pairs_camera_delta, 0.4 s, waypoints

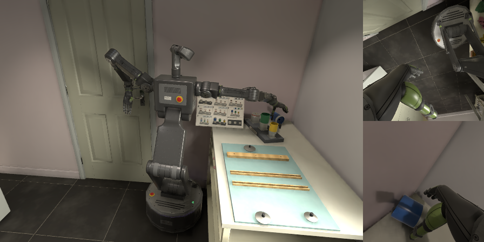R 832 -69 1817, 20 79 58, 94 -32 10, 96, tips 15 -12 123, 21 106 124, 4 106 125, -13 107 122, -28 103 103. L -413 -107 1692, 15 67 -73, 22 -74 -64, 96, tips 15 12 123, 21 -106 124, 4 -106 125, -13 -107 122, -28 -104 102. Base. Camera 785, 2 -91 -42

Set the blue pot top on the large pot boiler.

R: position x=+6 y=+31 z=+23 rotation rx=+1.1 ry=-0.1 rz=+0.7 thumb thumb_x=+0 thumb_y=+0 thumb_z=+0 index index_x=+1 index_y=+0 index_z=+0 middle middle_x=+0 middle_y=+0 middle_z=+0 ring ring_x=+0 ring_y=+0 ring_z=+0 little little_x=+0 little_y=+2 little_z=-1 | base forward=+0 left=+0 turn_left=+0.0
